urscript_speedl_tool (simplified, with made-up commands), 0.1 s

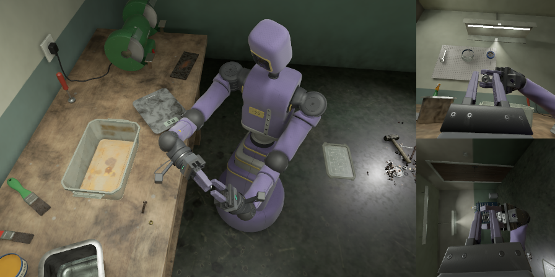R -1 743 414, 64 16 -75, -25 97 0, 15. L 23 751 409, -57 -82 1, 1 0 100, 25. Camera 924, 0 79 62, 100 0 0

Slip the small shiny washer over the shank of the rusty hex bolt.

right: speedl(in_tool([0.000, 0.000, 0.000, 0.00, 0.00, 0.00]), a=5)
right: rq_move(220)
left: speedl(in_tool([-0.003, 0.003, 0.005, 0.00, 0.00, 0.00]), a=5)
left: rq_move(161)
